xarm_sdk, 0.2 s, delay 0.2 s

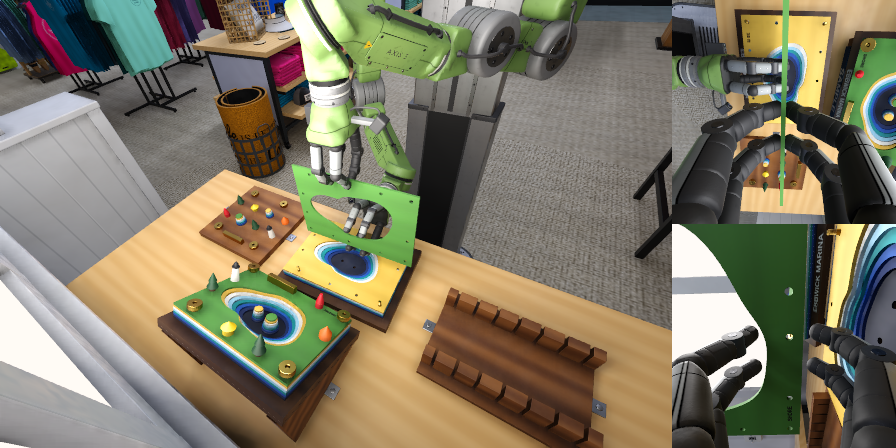R 503 -11 116, 100 6 0, -1 0 -100, 46, tips 18 -31 147, 18 31 147, -18 31 147, -18 -31 146. L 511 -31 284, 0 0 -100, 100 6 0, 0, tips 18 6 145, 18 -8 146, -18 -8 146, -18 6 146. Base. Camera 873 235 622, -55 -44 -71, -54 83 -10
right.set_servo_cartesian([502.6, -10.5, 116.2, -90.3, 0.1, -86.8])
right.set_gripper_position(310)
right.move_thumb(18.0, -30.7, 146.9)
right.move_index(18.4, 31.4, 146.7)
right.move_middle(-18.4, 30.7, 146.8)
right.move_ring(-18.4, -30.8, 146.2)
left.set_servo_cartesian([510.7, -31.3, 283.8, -179.8, 0.2, 93.3])
left.set_gripper_position(0)
left.move_thumb(18.3, 5.9, 145.3)
left.move_index(18.4, -7.7, 145.6)
left.move_middle(-18.4, -7.6, 146.1)
left.move_ring(-18.4, 6.1, 146.3)
base.move(0.0, 0.0, 0.0)

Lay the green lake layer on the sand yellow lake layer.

right.set_servo_cartesian([503.1, -10.6, 116.4, -90.4, 0.2, -86.9])
right.set_gripper_position(223)
right.move_thumb(18.0, -21.7, 146.9)
right.move_index(18.4, 22.4, 146.8)
right.move_middle(-18.4, 21.7, 146.8)
right.move_ring(-18.4, -22.8, 147.1)
left.set_servo_cartesian([510.5, -31.4, 284.2, -179.9, 0.2, 93.3])
left.move_thumb(18.3, -12.9, 133.8)
left.move_index(18.4, 22.3, 126.7)
left.move_middle(-18.4, 24.2, 126.1)
left.move_ring(-18.4, -24.4, 126.9)
base.move(-0.1, -0.2, 0.0)
